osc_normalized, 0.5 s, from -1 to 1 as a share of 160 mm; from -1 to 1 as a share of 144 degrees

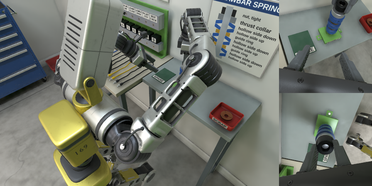R 508 -56 167, 0 0 -100, -88 -47 0, 33. L 397 44 157, 59 -40 -70, -56 -83 0, 66. Base. Camera -76 -443 676, 42 55 -72, 75 -66 -7

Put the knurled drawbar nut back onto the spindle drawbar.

[0.007, 0.004, -0.002, 0.000, 0.000, -0.351, 0.58, 0.000, 0.000, 0.000, 0.000, 0.000, 0.000, -0.20, 0.000, 0.000, 0.000]
